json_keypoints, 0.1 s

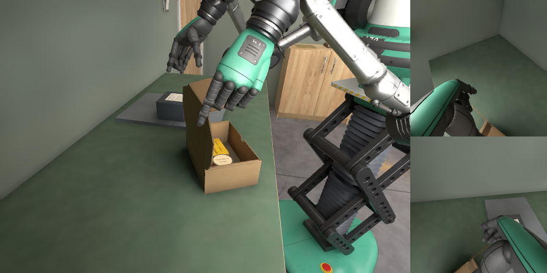R 613 -137 261, 23 48 -84, 55 -78 -29, 88, tips 15 -12 123, 18 106 124, 4 75 119, -13 82 122, -27 91 107. L 614 129 262, 21 -49 -85, -58 -76 29, 71, tips 15 12 123, 15 -104 124, 6 -44 74, -10 -40 66, -22 -39 59. Base. Camera 747 515 425, -26 -82 -51, -96 29 2
{"right": {"points": [584.9, -195.0, 362.6, 583.2, -95.0, 277.1, 642.5, -179.3, 245.4], "thumb": [15.1, -12.1, 122.8], "index": [18.0, 106.1, 123.8], "middle": [4.2, 75.4, 119.3], "ring": [-13.0, 82.0, 121.6], "little": [-27.0, 91.5, 107.0]}, "left": {"points": [589.1, 187.2, 363.3, 588.1, 94.2, 274.9, 640.5, 163.3, 248.2], "thumb": [14.6, 11.9, 122.8], "index": [15.0, -104.0, 124.3], "middle": [5.9, -43.5, 74.3], "ring": [-9.9, -39.9, 66.0], "little": [-21.6, -39.0, 59.4]}, "base": [0.0, 0.0, 0.000]}

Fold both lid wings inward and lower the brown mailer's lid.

{"right": {"points": [584.9, -195.2, 362.5, 587.8, -101.8, 274.5, 637.9, -172.9, 247.8], "thumb": [14.7, -12.7, 122.8], "index": [16.3, 106.0, 124.0], "middle": [6.0, 43.3, 76.2], "ring": [-9.9, 40.0, 72.7], "little": [-20.9, 37.9, 70.1]}, "left": {"points": [589.1, 187.2, 363.3, 588.1, 94.3, 274.9, 640.5, 163.3, 248.2], "thumb": [14.6, 12.3, 123.5], "index": [15.0, -105.9, 123.1], "middle": [5.9, -43.5, 74.2], "ring": [-9.9, -40.0, 65.8], "little": [-21.4, -39.0, 59.4]}}
